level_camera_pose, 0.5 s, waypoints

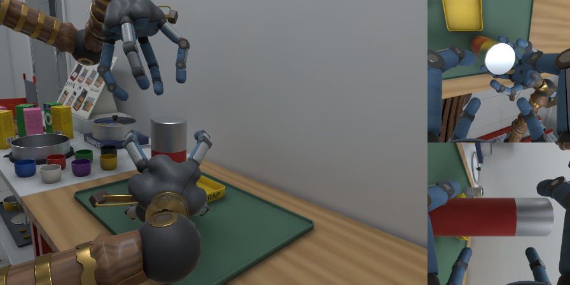R -85 229 622, -14 0 99, 70 -71 10, 158, tips 0 -89 179, 89 0 179, 0 89 179, -89 0 179. L -127 68 673, 31 93 -21, 95 -32 1, 104, tips 0 62 179, 62 0 179, 0 -62 179, -62 0 179. Camera 370, 1 27 96, 100 -4 0
R479557405486500599570429510158t500500500i500500500m500500500r500500500 L468517418531593479595468501104t500500500i500500500m500500500r500500500

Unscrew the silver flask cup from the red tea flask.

R476562430487500599570429509158 L475522417510599494588489454104
